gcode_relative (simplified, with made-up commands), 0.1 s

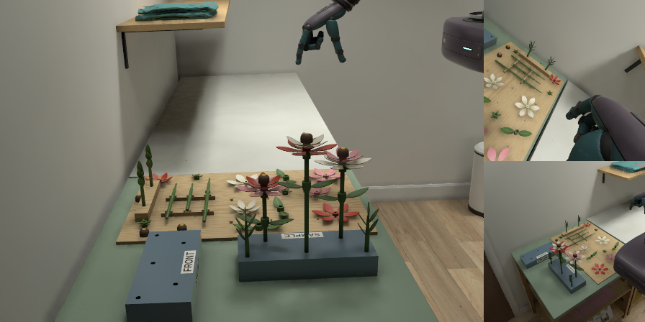R 371 -281 315, 0 3 -100, 100 0 0, 67, tips 15 -10 124, 15 100 125, 6 44 74, -10 40 66, -21 39 60. Base. Camera 572 1075 532, 0 -94 -33, -100 1 -4

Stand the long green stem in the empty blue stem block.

G91 G1 X21.1 Y13.2 Z-0.3 A2.7 B0.0 C0.1 S49.1
M100 (thumb) 0.0 3.3 0.6
M100 (index) 0.0 -1.9 0.4
